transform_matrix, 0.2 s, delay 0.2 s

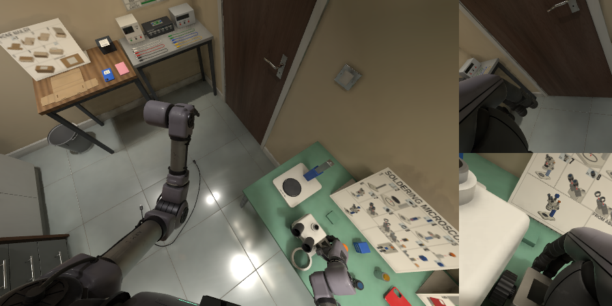R 243 -436 59, 11 11 -99, 70 -72 0, 43, tips 15 18 124, 23 76 125, 5 77 125, -13 76 122, -33 73 109. L 565 262 351, 0 0 -100, -100 0 0, 96, tips 15 12 123, 26 -105 124, 5 -106 125, -16 -106 122, -40 -102 103. Base. Head 13 65. Camera 218 14 922, 40 9 -91, 23 -97 0
right matrix: 0.708 0.697 0.114 0.243 0.688 -0.717 0.110 -0.436 0.158 0.001 -0.987 0.059; gripper: 0.043; thumb: 0.015 0.018 0.124; index: 0.023 0.076 0.125; middle: 0.005 0.077 0.125; ring: -0.013 0.076 0.122; little: -0.033 0.073 0.109
left matrix: 0.000 -1.000 0.001 0.565 -1.000 0.000 0.000 0.262 0.000 -0.001 -1.000 0.351; gripper: 0.096; thumb: 0.015 0.012 0.123; index: 0.026 -0.105 0.124; middle: 0.005 -0.106 0.125; ring: -0.016 -0.106 0.122; little: -0.040 -0.102 0.103
base: 0.000 0.000 0.000
head: 0.227 1.142

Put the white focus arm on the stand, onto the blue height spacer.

right matrix: 0.694 0.714 0.089 0.254 0.709 -0.700 0.089 -0.449 0.126 0.001 -0.992 0.082; gripper: 0.027; thumb: 0.018 0.053 0.113; index: 0.021 0.056 0.121; middle: 0.005 0.065 0.123; ring: -0.013 0.071 0.121; little: -0.033 0.070 0.109
